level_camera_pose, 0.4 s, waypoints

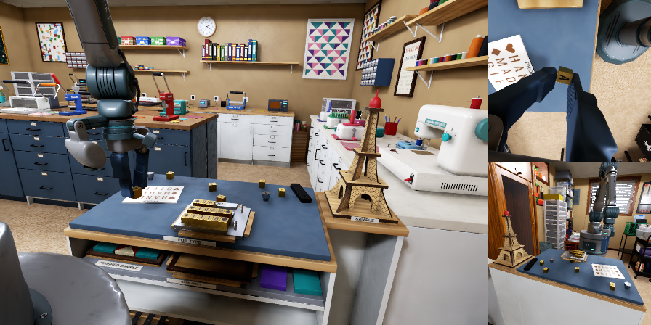R -267 250 548, 1 100 4, -45 4 -89, 21. Base. Camera 340, 1 30 96, 100 -3 0
R433562387501600504455504411021 B500500500

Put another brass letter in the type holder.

R449562390506600502405506471020
